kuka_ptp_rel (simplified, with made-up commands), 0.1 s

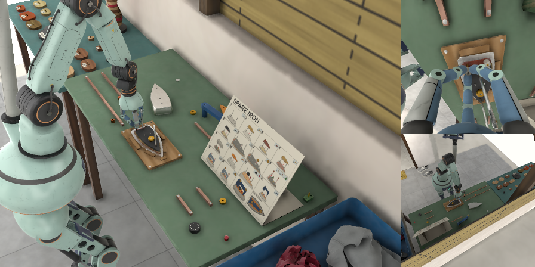R joints -12 20 136 -21 14 71, 325 55 62, 6 -5 -100, 77 -64 8, 8, tips 0 -12 146, 10 6 147, -11 6 147. Torso joints 276. Base. Camera -221 -1389 1246, 39 67 -63, 86 -51 0

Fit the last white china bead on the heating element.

PTP_REL {A1 0.06, A2 0.30, A3 -0.06, A4 -0.30, A5 -0.23, A6 0.25}
GRIP(0.0)
